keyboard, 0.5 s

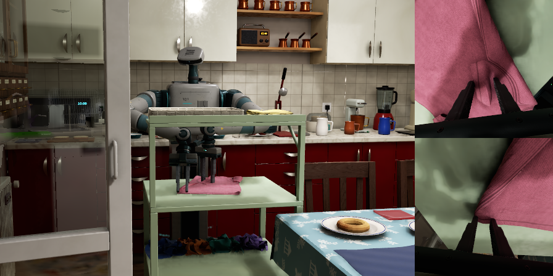R -110 481 2061, 0 87 -49, 100 0 -1, 28. L 5 483 2284, 0 100 1, -83 -1 56, 46. Base. Camera 1301, 0 12 99, 100 -1 0

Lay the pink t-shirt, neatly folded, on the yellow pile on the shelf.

R> f5 w1
